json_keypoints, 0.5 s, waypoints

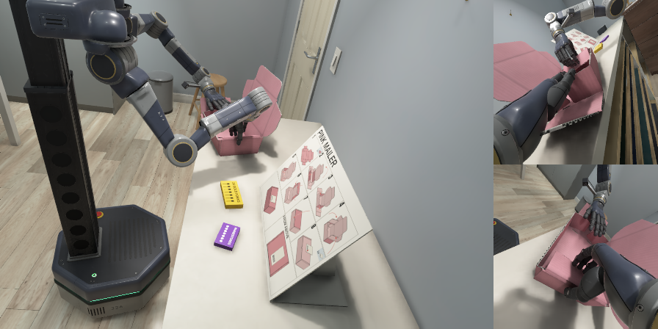R 491 -116 67, 0 2 -100, -4 100 2, 48, tips 14 11 125, 21 75 126, 4 75 125, -13 69 122, -28 72 109. L 478 132 15, 12 -46 -88, -21 85 -47, 29, tips 55 -104 73, 27 -143 97, 4 -154 102, -18 -145 97, -40 -123 84. Base. Camera 117 -1091 660, 34 75 -56, 94 -32 15
{"right": {"points": [491.3, -118.3, 187.3, 492.6, -149.7, 66.6, 490.1, -81.4, 68.2], "thumb": [13.9, 11.3, 124.9], "index": [21.0, 74.6, 125.9], "middle": [3.7, 74.8, 125.4], "ring": [-12.7, 69.3, 121.9], "little": [-27.8, 71.5, 109.4]}, "left": {"points": [464.2, 186.9, 120.3, 473.1, 152.8, 3.0, 483.6, 110.7, 26.3], "thumb": [55.0, -104.4, 73.1], "index": [26.7, -143.4, 96.9], "middle": [3.9, -153.8, 101.7], "ring": [-17.9, -145.1, 97.2], "little": [-39.5, -123.3, 84.0]}, "base": [0.0, 0.0, 0.000]}

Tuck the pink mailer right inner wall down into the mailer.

{"right": {"points": [491.9, -116.9, 186.5, 492.8, -140.1, 65.8, 490.7, -87.2, 67.2], "thumb": [15.9, 18.3, 123.9], "index": [21.0, 73.6, 124.9], "middle": [3.9, 74.6, 124.7], "ring": [-12.7, 69.8, 121.7], "little": [-27.7, 72.0, 109.4]}, "left": {"points": [464.7, 181.9, 114.8, 473.3, 148.7, -2.9, 483.9, 105.9, 20.5], "thumb": [55.3, -103.4, 75.5], "index": [26.4, -143.2, 96.9], "ring": [-18.1, -144.4, 97.8], "little": [-40.5, -123.3, 85.0]}}
